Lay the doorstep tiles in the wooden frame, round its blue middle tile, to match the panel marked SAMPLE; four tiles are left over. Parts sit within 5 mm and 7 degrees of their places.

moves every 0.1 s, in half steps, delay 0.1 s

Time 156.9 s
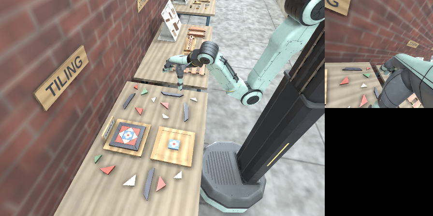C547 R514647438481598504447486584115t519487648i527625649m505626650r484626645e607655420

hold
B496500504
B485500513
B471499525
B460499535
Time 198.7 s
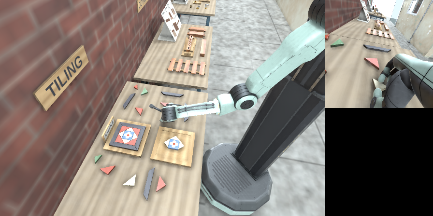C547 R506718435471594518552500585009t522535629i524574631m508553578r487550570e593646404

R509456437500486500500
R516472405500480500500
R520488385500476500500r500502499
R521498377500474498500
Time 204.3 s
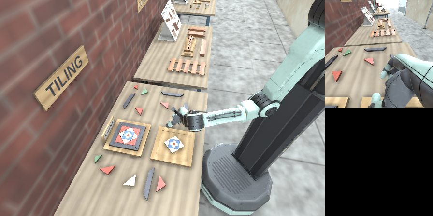C547 R512703422441578520550516585028t522524629i522589630m508552590r487549579e615654403

R484514617496536482500
R485518601494530477500
R487522587492526475500
R487524577492524475500
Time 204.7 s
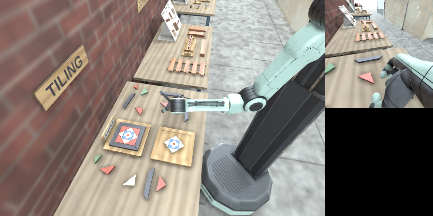C547 R510707446458586529571510570028t522524629i522589630m508552590r487549579e598648407

R489524563494520479500
R492526551494516481500
R494524542493512483500
R496522528495508490500
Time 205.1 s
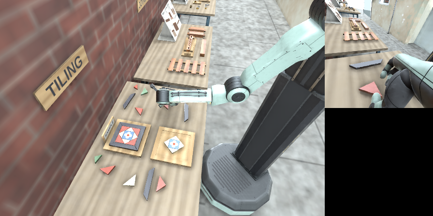C547 R509714459477593529581502558028t522524629i522589630m508552590r487549579e580638414

R499520516496504496500
R501510506500502498500
hold
R500498498500500500500
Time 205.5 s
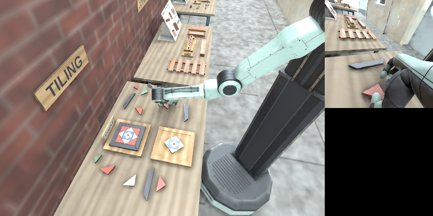C547 R509717463481594528583500556028t522524629i522589630m508552590r487549579e576635415

hold
R500504500
R500512500
R500518500
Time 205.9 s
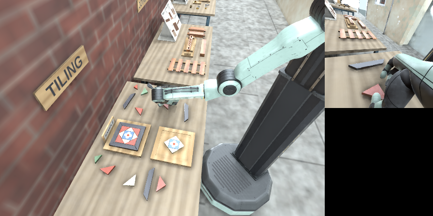C547 R509718462481594528583500556028t522524629i522589630m508552590r487549579e576635415

R500518500
R500514500
R498510500
R500506500
